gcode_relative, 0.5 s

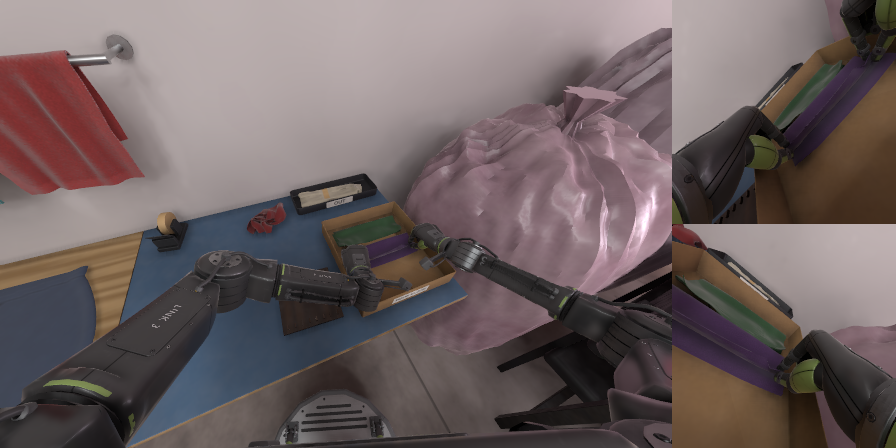R 582 -295 814, 38 11 -92, 88 27 39, 0, tips 15 39 125, 17 54 126, 6 45 63, -10 43 56, -22 42 51. L 507 -92 817, 39 6 -92, -92 3 -38, 0, tips 15 -39 125, 17 -52 126, 6 -45 63, -10 -43 56, -22 -42 51. Base. Head -3 46. Camera 104 -7 1424, 69 -3 -72, -5 -100 0

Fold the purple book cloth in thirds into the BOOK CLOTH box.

T1 G91 G1 X-5.0 Y-1.7 Z-2.0 A0.0 B-1.5 C0.0 S0.0
T2 G91 G1 X-4.4 Y-1.1 Z-1.7 A0.0 B-1.5 C0.0 S0.4
